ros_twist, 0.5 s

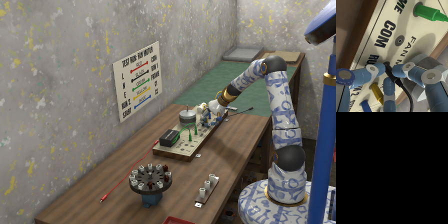R 522 -331 61, 62 3 -78, 78 -3 62, 13, tips 0 -20 146, 11 2 144, -12 2 144. Base. Camera -85 1209 866, 42 -81 -41, -90 -44 -6

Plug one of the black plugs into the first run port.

twist: {linear: {x: 0.000, y: -0.001, z: 0.004}, angular: {x: -0.02, y: 0.53, z: 0.00}}
gripper: {position: 0.027}
thumb: {thumb_x: 0.000, thumb_y: -0.008, thumb_z: 0.000}
index: {index_x: 0.021, index_y: 0.013, index_z: 0.004}
middle: {middle_x: -0.021, middle_y: 0.015, middle_z: 0.003}
cmd_vel: {linear: {x: 0.000, y: 0.000}, angular: {z: 0.000}}
